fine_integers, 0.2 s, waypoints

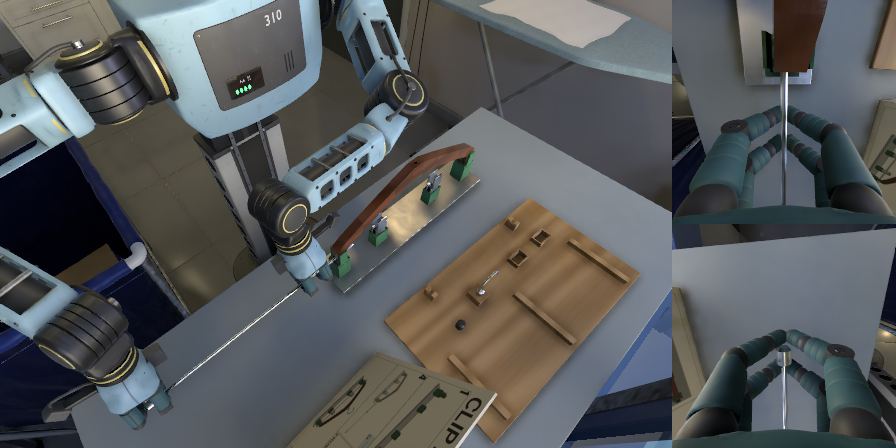R 389 -462 73, 13 -17 -98, -99 1 -14, 0, tips 19 -4 130, 19 9 130, -19 7 129, -19 -6 129. L 389 -138 66, 11 6 -99, 99 0 11, 0, tips 19 4 130, 19 -4 131, -19 -5 131, -19 6 131. Base. Camera 655 -276 682, -45 34 -83, 66 75 -4
38912,-46211,7336,21655,-22161,3406,0,1858,-398,13028,1857,912,13047,-1857,669,12938,-1857,-640,12936,38932,-13753,6590,21963,21966,1868,0,1881,367,12993,1857,-366,13051,-1857,-466,13061,-1857,619,13058,0,0,0

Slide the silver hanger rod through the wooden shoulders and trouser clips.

38915,-46208,7358,21657,-22166,3404,0,1858,-141,12915,1857,604,12942,-1857,527,12868,-1857,-511,12871,38928,-13644,6609,21965,21970,1874,16,1879,-516,12562,1857,1117,12188,-1857,1083,12206,-1857,-893,12276,3,1,0
